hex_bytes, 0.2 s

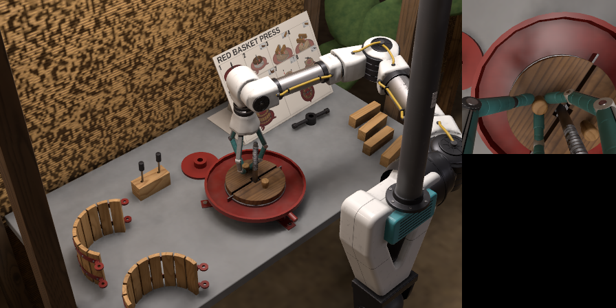R 23 1329 1443, 1 100 -3, 64 -3 -77, 17, tips 0 -14 198, 13 8 198, -13 7 198. Base. Camera 1422, -1 66 75, 100 1 0

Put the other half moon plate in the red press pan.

8027F97FE800800800E0D8007528318D787D85072487E852800800800
